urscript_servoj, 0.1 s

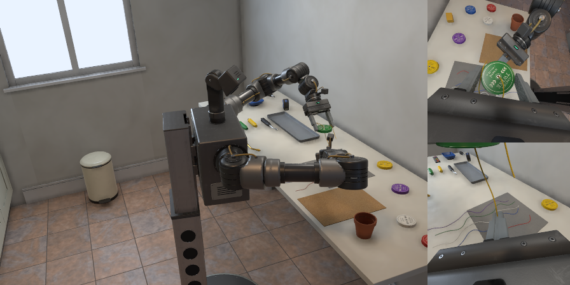R joints 93 22 -109 110 -6 -21 -98, 552 87 133, 38 84 -40, 92 -32 22, 0. L joints 94 44 -65 106 -70 21 -96, 536 136 252, 12 -70 -70, -99 -17 0, 69. Torso joints 675. Base. Camera -107 -1478 1019, 8 90 -43, 99 -13 -7
servoj([1.6246, 0.3895, -1.9057, 1.9209, -0.1017, -0.3625, -1.7150]) # right
rq_move(255) # right
servoj([1.6478, 0.7623, -1.1404, 1.8503, -1.2240, 0.3678, -1.6831]) # left
rq_move(95) # left
set_torso([0.675])
set_base([0.000, 0.000, 0.0000])

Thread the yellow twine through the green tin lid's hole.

servoj([1.5858, 0.4017, -1.9120, 1.9187, -0.0850, -0.3670, -1.7188]) # right
rq_move(128) # left
set_base([0.000, 0.000, 0.0001])
